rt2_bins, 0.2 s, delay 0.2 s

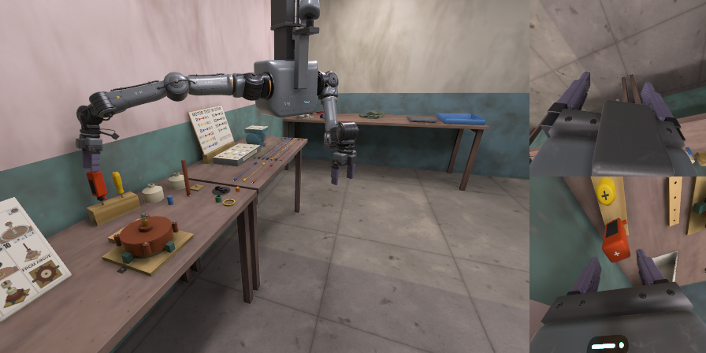R -55 -962 1047, 8 -22 -97, 92 38 -1, 64. L 462 -44 948, 0 0 -100, 7 -100 0, 94. Base. Camera 1132 -845 1374, -79 48 -38, 53 85 -3

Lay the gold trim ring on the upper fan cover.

0 128 128 128 128 128 128 81 128 128 128 128 128 128 0 128 128 138
